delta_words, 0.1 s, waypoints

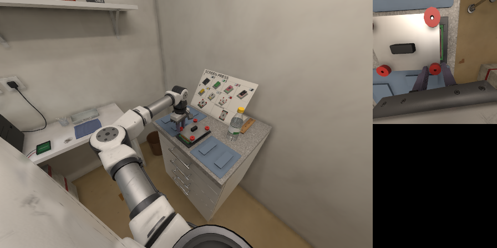R -34 493 554, 0 100 1, -61 0 -79, 32. Base. Camera 555, 0 64 77, 100 0 0

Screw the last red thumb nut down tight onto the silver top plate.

R right 0 ccw 41 B500500500
